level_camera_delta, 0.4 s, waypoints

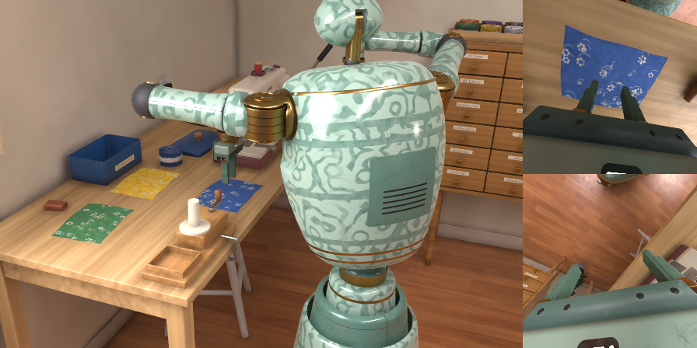R 289 575 1817, 0 100 0, -92 0 -40, 110. L -97 743 1620, -1 100 -1, -35 -1 -94, 41. Base. Camera 804, 0 41 91, 100 0 0

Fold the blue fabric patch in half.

R500500500 L499548505501498499500 B500500500
